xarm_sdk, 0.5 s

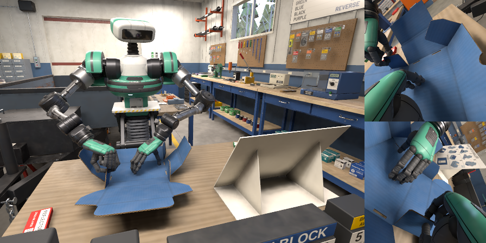R 577 -117 862, 31 4 -95, 12 99 9, 0, tips 16 38 106, 19 52 108, 7 45 62, -10 42 56, -22 42 51. L 465 26 815, 1 -3 -100, -29 96 -3, 96, tips 14 12 122, 21 -106 124, 7 -105 125, -12 -107 122, -28 -103 103. Base. Camera 1259 0 1252, -93 22 -29, 23 97 0
right.set_servo_cartesian([577.5, -117.3, 861.7, 174.9, 17.6, 171.6])
right.set_gripper_position(0)
right.move_thumb(15.9, 38.2, 105.7)
right.move_index(19.3, 51.7, 108.4)
right.move_middle(6.6, 45.1, 62.4)
right.move_ring(-10.0, 42.1, 56.4)
right.move_little(-21.9, 41.7, 50.7)
left.set_servo_cartesian([465.0, 26.0, 814.9, -178.3, 0.3, -163.0])
left.set_gripper_position(850)
left.move_thumb(14.4, 12.0, 122.2)
left.move_index(21.1, -105.9, 123.9)
left.move_middle(7.3, -105.5, 124.9)
left.move_ring(-12.4, -107.0, 121.6)
left.move_little(-27.8, -103.2, 102.9)
base.move(0.0, 0.0, 0.0)

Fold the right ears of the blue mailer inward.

right.set_servo_cartesian([532.6, -112.9, 856.2, 174.9, 24.4, 173.4])
right.set_gripper_position(2)
right.move_thumb(19.3, 49.5, 101.1)
right.move_index(21.5, 40.6, 100.4)
right.move_middle(6.6, 45.2, 62.4)
right.move_ring(-10.3, 42.8, 55.7)
right.move_little(-21.5, 41.7, 50.5)
left.set_servo_cartesian([463.2, 29.8, 802.0, -180.0, -0.3, -163.1])
left.set_gripper_position(772)
left.move_thumb(13.2, 7.2, 122.6)
left.move_index(21.4, -106.3, 124.2)
left.move_middle(5.0, -98.6, 127.9)
left.move_ring(-13.0, -107.2, 121.6)
left.move_little(-28.0, -104.0, 102.3)
base.move(0.0, 0.1, 0.0)
